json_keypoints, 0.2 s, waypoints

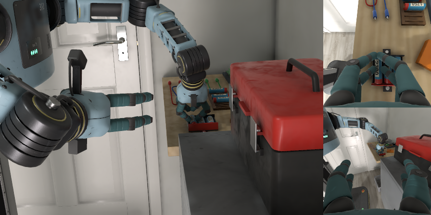R 341 -315 236, 18 97 -18, 98 -19 -4, 112, tips 19 -66 131, 19 66 131, -19 66 131, -19 -66 131. L 460 222 42, -6 57 -82, 99 11 0, 0, tips 19 6 131, 19 -6 132, -19 -8 131, -19 16 131. Base. Camera 498 -986 444, -10 95 -30, 99 8 -6
{"right": {"points": [318.7, -430.9, 258.3, 276.0, -302.3, 239.0, 405.1, -327.7, 233.3], "thumb": [18.6, -65.8, 131.2], "index": [18.6, 65.7, 131.2], "middle": [-18.6, 65.7, 131.2], "ring": [-18.6, -65.7, 131.2]}, "left": {"points": [467.0, 153.9, 140.3, 469.4, 223.4, 42.0, 449.6, 221.2, 41.9], "thumb": [18.6, 5.8, 131.3], "index": [18.6, -6.4, 131.8], "middle": [-18.6, -8.4, 131.2], "ring": [-18.6, 16.1, 130.7]}, "base": [0.0, 0.0, 0.000]}

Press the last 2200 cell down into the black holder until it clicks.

{"right": {"points": [320.2, -430.4, 258.1, 277.5, -301.8, 238.7, 406.6, -327.2, 232.9]}, "left": {"points": [468.4, 154.4, 128.0, 470.9, 223.8, 29.6, 451.0, 221.6, 29.6], "thumb": [18.6, 1.9, 129.5], "index": [18.6, 1.0, 128.7], "middle": [-18.6, -2.0, 129.1], "ring": [-18.6, 11.7, 129.5]}, "base": [0.1, 0.0, 0.000]}
